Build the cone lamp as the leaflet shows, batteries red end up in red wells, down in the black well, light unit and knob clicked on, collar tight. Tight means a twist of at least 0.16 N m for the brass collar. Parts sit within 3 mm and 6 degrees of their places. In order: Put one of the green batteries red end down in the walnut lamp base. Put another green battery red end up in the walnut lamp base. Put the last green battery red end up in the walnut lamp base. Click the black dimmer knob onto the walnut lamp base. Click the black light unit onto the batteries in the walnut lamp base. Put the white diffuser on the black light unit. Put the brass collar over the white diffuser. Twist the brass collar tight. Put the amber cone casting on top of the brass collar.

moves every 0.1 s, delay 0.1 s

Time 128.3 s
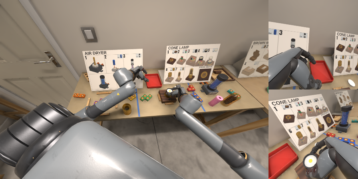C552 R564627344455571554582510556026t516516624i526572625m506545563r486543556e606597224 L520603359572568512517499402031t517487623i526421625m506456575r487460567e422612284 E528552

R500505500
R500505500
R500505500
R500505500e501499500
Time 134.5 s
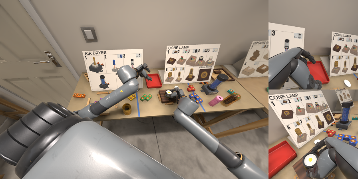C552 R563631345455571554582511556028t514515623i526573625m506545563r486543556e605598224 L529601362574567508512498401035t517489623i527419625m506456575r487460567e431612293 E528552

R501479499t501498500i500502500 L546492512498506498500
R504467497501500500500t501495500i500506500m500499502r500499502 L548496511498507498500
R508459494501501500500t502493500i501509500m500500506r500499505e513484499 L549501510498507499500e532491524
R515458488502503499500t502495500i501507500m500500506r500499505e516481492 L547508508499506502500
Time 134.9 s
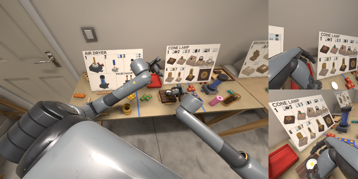C552 R565620344455570555582510556033t515512623i526577625m506544564r487542557e608594224 L549599366575566498502494400035t517489623i527418625m506456575r487460567e446610305 E528552

R524460482503504499500t501498500m500500506r500499505 L546515506499506507500
R531468476503505499500t501501500m500500505r500499505 L545523503499505511500
R536476472503506499500m500499505r500499505 L542527501499504514500
R538483469503506498500e512481458 L537533501499503514500
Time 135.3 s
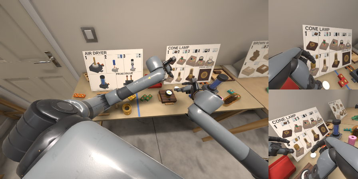C552 R576605336460569560586507550038t517509623i527583625m506544572r487541564e615587212 L569607368567574490494492400035t517489623i527418625m506456575r487460567e462604313 E528552

R537490467503507498500e509479456 L531537501500502513500
R533497467502507497500e505480458 L522542500500502509500
R529502469501506497500 L513543500500501506500
R521506478500505497500 L505537500
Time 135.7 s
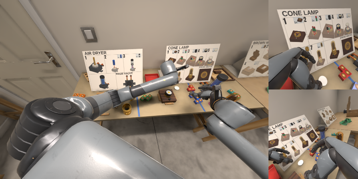C552 R591601322468568566591502542037t517509623i527583625m506543575r487540566e617578194 L580623369553584487492490401035t517489623i527418625m506456575r487460567e472601313 E528552

R513507486 L501529500
R506505494 L499521500
R502502498500501500500 L499513500
L499507500
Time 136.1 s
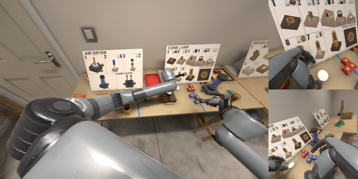C552 R597603317472568567592500538037t517509623i527583625m506543575r487540566e616576189 L581634368552585488492490401035t517489623i527418625m506456575r487460567e472603311 E528552

hold
hold
hold
L501500500t500497500i500502500
L503501500t500492500i499507500m500500498r500500498
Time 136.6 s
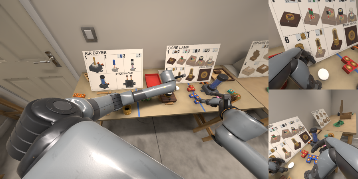C552 R597603317472568568593500538037t517509623i527583625m506543575r487540566e616577190 L581636368552585488493490401035t517489623i527418625m506456575r487460567e473603311 E528552

L504502499t500497500i500502500m500500499r500500499
L504503499t500501500m500500501r500500501
L504503499i500497500m500500501r500500501
L505503498
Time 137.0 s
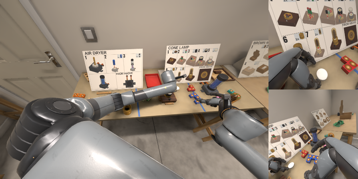C552 R597603317472568568593500538037t517509623i527583625m506543575r487540566e616577190 L582637368552585488493490401031t517486623i526421625m506456575r487460567e474603311 E528552

L505503498
L504503499
L504503499e501496503
L504503499e500495505
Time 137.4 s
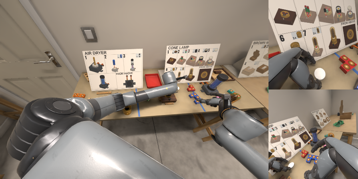C552 R597603317472568568593500538037t517509623i527583625m506543575r487540566e616577190 L584638368552585488493490401033t517488623i527420625m506456575r487460567e476602311 E528552

L503504499e500495505
L502504499e500496505
L503503499e501497504
L503504499
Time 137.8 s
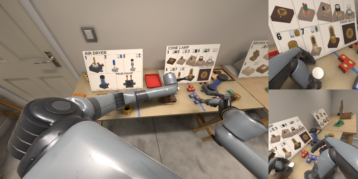C552 R597604317472568568593500538037t517509623i527583625m506543575r487540566e616577189 L586640367552585488493490401033t517488623i527420625m506456575r487460567e476601313 E528552

L502505499
L502505499
L502505499
L502505500
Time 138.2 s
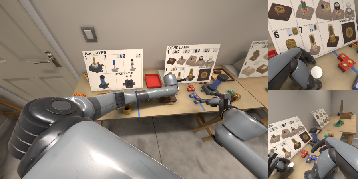C552 R597603317472568568593500538037t517509623i527583625m506543575r487540566e616577190 L587642367552585488493490401033t517488623i527420625m506456575r487460567e477600312 E528552

L501505500
L500505500
L499500500
hold
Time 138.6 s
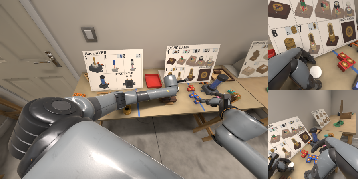C552 R597603317473568568593500538037t517509623i527583625m506543575r487540566e616577190 L588643367552584488492491401033t517488623i527420625m506456575r487460567e477601312 E528552

hold
L500500500
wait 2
Lt500494500i499505500
L500501499
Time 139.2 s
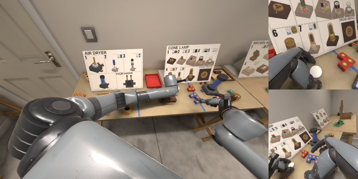C552 R597603317472568568593500538037t517509623i527583625m506543575r487540566e616577190 L587643367552585488493490401033t517488623i527420625m506456575r487460567e477601312 E528552

hold
Lt500496500i499505500
Lt500497500i499505500
Lt500497500i499505500
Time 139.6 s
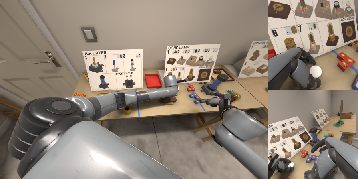C552 R597603317472568568593500538037t517509623i527583625m506543575r487540566e616577190 L587643367552584488493490401024t517481623i526425625m506456575r487460567e477601312 E528552

Lt500497500i499506500
Lt500496500i499506500
Lt500499500i500502500
Lt501496499i500505498m500500499r500500499
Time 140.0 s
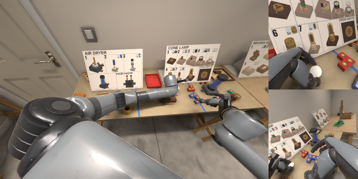C552 R597603317472568568593500538037t517509623i527583625m506543575r487540566e616577190 L587643367552584488493490401021t517480624i526428626m506456575r487460567e477601312 E528552

Lt501492498i499509497m500500497r500500497
Lt501490498i499511497
Lt501493499i500506499m500500497r500500497
Lt501492499i500507499m500500497r500500497
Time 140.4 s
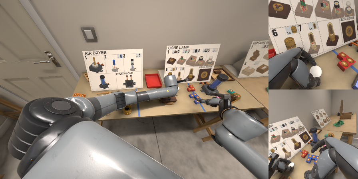C552 R597603317472568568593500538037t517509623i527583625m506543575r487540566e616577190 L587643366552584488493490401020t517479623i526430624m506456572r487460564e477601312 E528552

Lt501496500i500503500m500500497r500500497
Li500504500m500500497r500500497
Lm500500497r500499498
Lt501495499i500505499
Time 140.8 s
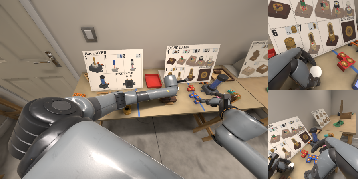C552 R597603317472568568593500538037t517509623i527583625m506543575r487540566e616577190 L587643366552585488493490401020t517480624i526429625m506456569r487460561e477601312 E528552

Lt500493499m500500498r500499499
Lt500492498i499507498m500499498r500499498
Lt500496499i500503499
Lt501494499i500505499m500500499
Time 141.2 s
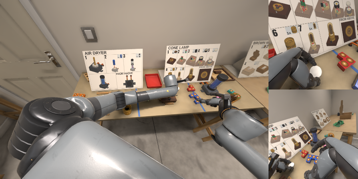C552 R597603317472568568593500538037t517509623i527583625m506543575r487540566e616577190 L587643366552585488493490401020t516479623i526429625m506456566r487458558e477601312 E528552

Lt501493499i500506499
Lt501494499i500505499
Lt501496500i500504500r500500501
Lm500500501
hold
Lt501494499i500504499
Lt501492499i500506498
Lt501491499i499507498m500500499r500500499
Lt501495499i500504499
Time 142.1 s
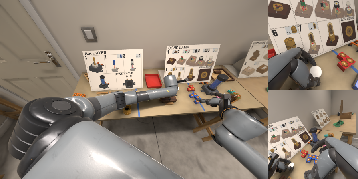C552 R597603317472568568593500538037t517509623i527583625m506543575r487540566e616577190 L587643366552584488493490401020t517479623i526430625m506456566r487458559e477601312 E528552

Lt501494499i500505499
Lt501496499i500504499
Lm500500501r500500501
hold
L500499500i500503500
L500491500m500500501r500500501
L499481500
L497470498500501498500
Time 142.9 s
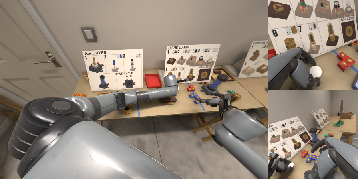C552 R597603317472568568593500538037t517509623i527583625m506543575r487540566e616577189 L587640366552585488493490401021t517479623i526429625m506456567r487458559e476600312 E528552

L492463494500501496500i499505499
L484463487499501493500
L476466481499501489500t500494500i499506499e464512496
L468475475499502490500t500493500i499507499m500500499r500500499e458515492
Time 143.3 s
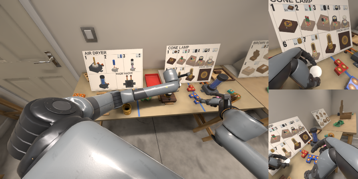C552 R597603317472568568593500538037t517509623i527583625m506543575r487540566e616576189 L582626363558580487491490401020t517479623i526429625m506456567r487458560e466603312 E528552

L465483472t500492499i499508498m500500498e460514489
L466493472500500503500t501491498i499509498r500500498e469510490
L471500474500499509500t502490498i499510498m500499498r500499498e479504494
L478506479500500510500t503489498
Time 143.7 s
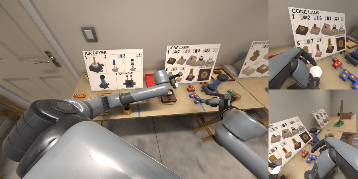C552 R597603317472568568593500538037t517509623i527583625m506543575r487540566e616577189 L568619351561578487490491401020t515479623i526430625m506456565r487458558e453608309 E528552

L484510485500500509500
L491511491500500506500m500500499r500500499
L496510496500500503500t502491499i499508498
L499506499t502495500i500505499
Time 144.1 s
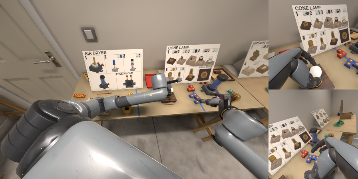C552 R597603317472568568593500538037t517509623i527583625m506543575r487540566e616577190 L562623346552584487491490401020t516479623i526430625m506455564r486457557e450609307 E528552

Lt502496500i500504499m500501501r500501501
Lm500501503r500501502
Lr500501503
Lt501495499
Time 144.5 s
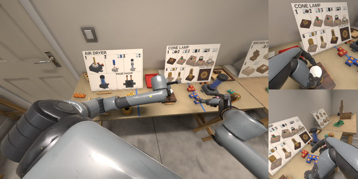C552 R597603317472568568593500538037t517509623i527583625m506543575r487540566e616577190 L562624346552585487491490401020t517480624i526429625m506456565r487458558e450609307 E528552

L500502500
L500503501
L500504501499500500500
L500505500
